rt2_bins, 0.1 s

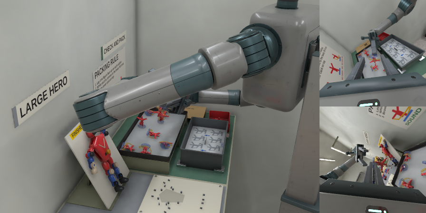R 528 -63 241, -2 99 15, 23 15 -96, 4. L 522 12 294, 15 -84 -53, -96 0 -28, 61. Base. Camera -278 1175 907, 51 -75 -41, -82 -57 2

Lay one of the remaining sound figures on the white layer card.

0 127 128 131 133 124 128 255 128 128 128 128 128 128 133 128 128 128
